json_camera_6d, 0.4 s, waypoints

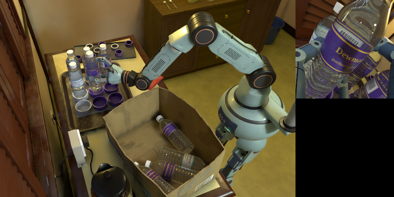R -257 -130 1296, -96 -19 22, 28 -73 63, 76, tips 0 -46 152, 38 24 145, -42 21 145. Base. Camera 1021, 0 -69 -73
{"arm": {"position": [-0.257, -0.130, 1.296], "rotation": [-0.039, -0.661, -0.749, 0.283, -0.727, 0.626], "gripper": 0.076, "thumb": [0.000, -0.046, 0.152], "index": [0.038, 0.024, 0.145], "middle": [-0.042, 0.021, 0.145]}, "base": [0.000, 0.000, 0.000]}

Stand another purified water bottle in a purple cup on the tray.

{"arm": {"position": [-0.259, -0.131, 1.302], "rotation": [-0.030, -0.660, -0.750, 0.283, -0.726, 0.627], "gripper": 0.061, "thumb": [0.000, -0.023, 0.149], "index": [0.034, 0.008, 0.143], "middle": [-0.036, 0.007, 0.143]}, "base": [0.000, 0.000, 0.000]}
